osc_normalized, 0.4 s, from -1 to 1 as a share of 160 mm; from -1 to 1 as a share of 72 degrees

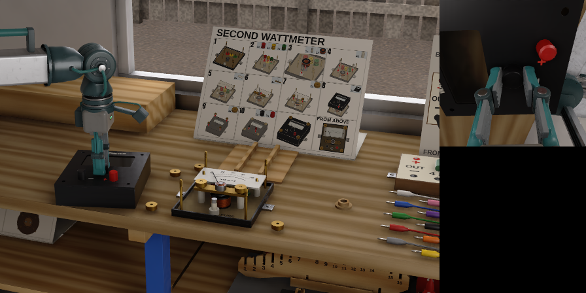R 580 434 68, -1 0 -100, 15 -99 0, 26. Base. Camera 1167 -916 702, -22 90 -38, 97 24 1

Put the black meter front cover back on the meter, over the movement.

[0.003, -0.001, 0.085, 0.000, 0.000, -0.003, 0.79, 0.000, 0.000, 0.000]
